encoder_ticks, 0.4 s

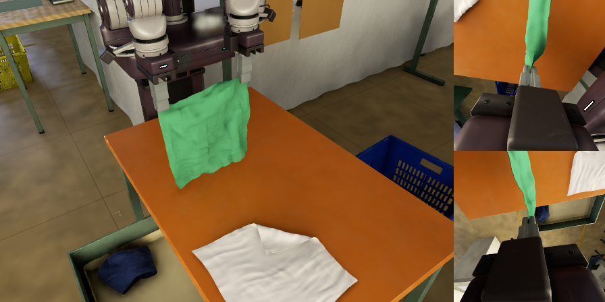R joints 8 9 9 132 0 28 -97, 331 -225 1079, 1 0 -100, 100 -1 1, 2. L joints -35 18 5 122 0 34 -55, 328 -1 1079, 1 -1 -100, -100 0 -1, 2. Torso joints 802. Base. Camera 992 -461 1481, -67 41 -62, 54 84 -3
2134,2151,2153,3555,2050,2372,941,2,1649,2258,2108,3438,2052,2430,1420,2,802,0,0,2048

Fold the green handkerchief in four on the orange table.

2136,2132,2151,3569,2049,2385,940,3,1641,2244,2105,3449,2057,2441,1425,3,806,0,0,2048
